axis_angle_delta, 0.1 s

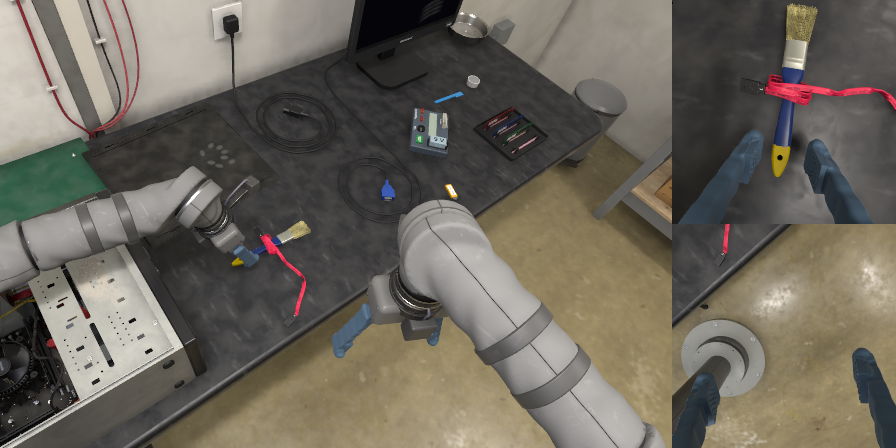R 479 -294 265, 0 0 -100, 38 -93 0, 124. L 681 -5 50, 26 -22 -94, -65 -76 0, 40. Camera 218 -192 879, 58 1 -82, 21 -97 13

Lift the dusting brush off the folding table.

left position: 0.3 -0.3 -2.8; rotation: 0.03 -0.98 0.21 0.3
